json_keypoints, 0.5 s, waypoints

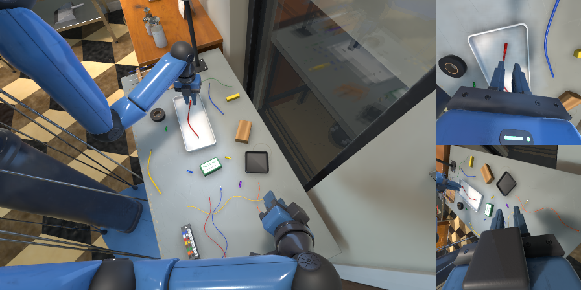R 565 83 188, -17 65 -74, 85 -28 -45, 24. L 213 458 54, -4 -3 -100, 99 14 -5, 20. Base. Camera 482 -52 717, -15 44 -89, 97 22 -6
{"right": {"points": [585.5, 4.6, 277.0, 545.9, 89.1, 198.4, 583.2, 76.7, 178.6]}, "left": {"points": [218.5, 461.2, 174.3, 232.9, 460.9, 53.5, 193.6, 455.5, 55.3]}, "base": [0.0, 0.0, 0.000]}

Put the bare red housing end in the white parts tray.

{"right": {"points": [585.7, 4.8, 277.0, 546.0, 89.2, 198.4, 583.3, 76.8, 178.5]}, "left": {"points": [245.9, 458.6, 228.4, 270.3, 463.8, 109.3, 230.9, 458.3, 107.6]}, "base": [0.0, 0.1, -0.001]}
